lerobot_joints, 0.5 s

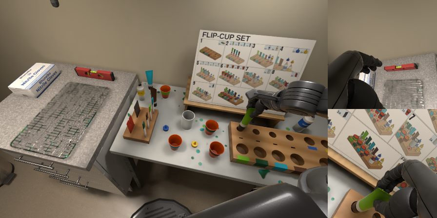R joints 57 106 -76 135 44 -57 78, 312 -456 161, 2 -1 -100, 87 -49 2, 6, tips 15 37 124, 24 58 125, 7 58 125, -10 42 56, -22 42 51. L joints 106 12 -54 62 56 -105 38, 582 91 513, 0 0 -100, -100 0 0, 96, tips 15 12 123, 21 -106 124, 4 -106 125, -13 -107 122, -28 -104 102. Torso joints 352. Base. Head -17 50. Camera 68 -25 619, 61 -19 -77, -29 -96 0
{"right_j1.pos": 57.4, "right_j2.pos": 106.1, "right_j3.pos": -76.0, "right_j4.pos": 134.5, "right_j5.pos": 43.9, "right_j6.pos": -56.6, "right_j7.pos": 77.9, "right_grip.pos": 6, "right_thumb_x.pos": 15.1, "right_thumb_y.pos": 36.8, "right_thumb_z.pos": 123.7, "right_index_x.pos": 24.1, "right_index_y.pos": 57.7, "right_index_z.pos": 125.3, "right_middle_x.pos": 6.8, "right_middle_y.pos": 58.2, "right_middle_z.pos": 124.7, "right_ring_x.pos": -10.0, "right_ring_y.pos": 42.0, "right_ring_z.pos": 56.1, "right_little_x.pos": -22.0, "right_little_y.pos": 41.5, "right_little_z.pos": 50.8, "left_j1.pos": 105.8, "left_j2.pos": 12.3, "left_j3.pos": -54.1, "left_j4.pos": 61.5, "left_j5.pos": 55.7, "left_j6.pos": -104.5, "left_j7.pos": 37.9, "left_grip.pos": 100, "left_thumb_x.pos": 15.1, "left_thumb_y.pos": 12.0, "left_thumb_z.pos": 123.1, "left_index_x.pos": 21.1, "left_index_y.pos": -105.7, "left_index_z.pos": 124.2, "left_middle_x.pos": 4.0, "left_middle_y.pos": -106.2, "left_middle_z.pos": 125.3, "left_ring_x.pos": -12.5, "left_ring_y.pos": -106.9, "left_ring_z.pos": 121.5, "left_little_x.pos": -28.1, "left_little_y.pos": -104.4, "left_little_z.pos": 102.2, "t1.pos": 351.8, "forward.pos": 0.0, "left.pos": 0.0, "turn_left.pos": 0.0, "pan.pos": -17.1, "tilt.pos": 49.9}

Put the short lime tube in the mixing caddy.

{"right_j1.pos": 57.1, "right_j2.pos": 105.7, "right_j3.pos": -76.6, "right_j4.pos": 134.7, "right_j5.pos": 42.2, "right_j6.pos": -57.3, "right_j7.pos": 79.6, "right_grip.pos": 0, "right_thumb_x.pos": 18.1, "right_thumb_y.pos": 57.7, "right_thumb_z.pos": 115.7, "right_index_x.pos": 21.5, "right_index_y.pos": 46.3, "right_index_z.pos": 120.5, "right_middle_x.pos": 5.8, "right_middle_y.pos": 48.8, "right_middle_z.pos": 120.3, "right_ring_x.pos": -10.5, "right_ring_y.pos": 41.4, "right_ring_z.pos": 56.8, "right_little_x.pos": -21.7, "right_little_y.pos": 41.5, "right_little_z.pos": 50.7, "left_j1.pos": 105.9, "left_j2.pos": 12.3, "left_j3.pos": -54.1, "left_j4.pos": 61.5, "left_j5.pos": 55.7, "left_j6.pos": -104.5, "left_j7.pos": 37.9, "left_grip.pos": 100, "left_thumb_x.pos": 15.1, "left_thumb_y.pos": 12.0, "left_thumb_z.pos": 123.1, "left_index_x.pos": 21.1, "left_index_y.pos": -105.6, "left_index_z.pos": 124.2, "left_middle_x.pos": 4.0, "left_middle_y.pos": -106.2, "left_middle_z.pos": 125.3, "left_ring_x.pos": -12.5, "left_ring_y.pos": -106.9, "left_ring_z.pos": 121.5, "left_little_x.pos": -28.1, "left_little_y.pos": -104.4, "left_little_z.pos": 102.2, "t1.pos": 351.9, "forward.pos": 0.0, "left.pos": 0.1, "turn_left.pos": 0.0, "pan.pos": -17.0, "tilt.pos": 49.9}
